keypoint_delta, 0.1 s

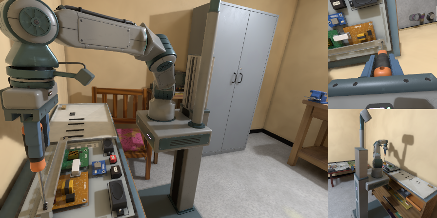R -228 195 315, -3 100 -1, 27 -1 -96, 31. Base. Camera 417, 3 30 95, 100 -9 0

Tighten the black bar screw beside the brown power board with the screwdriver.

R500505495524500496477501514 B500500500
